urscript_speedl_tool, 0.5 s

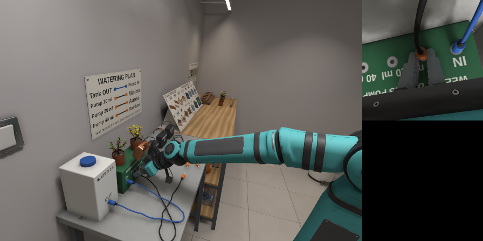R -160 516 678, -75 63 22, -28 0 -96, 14. Camera 1420, 2 35 94, 100 -6 0

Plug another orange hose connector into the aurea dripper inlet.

speedl(in_tool([-0.002, -0.004, -0.039, -0.01, 0.00, -0.01]), a=5)
rq_move(180)
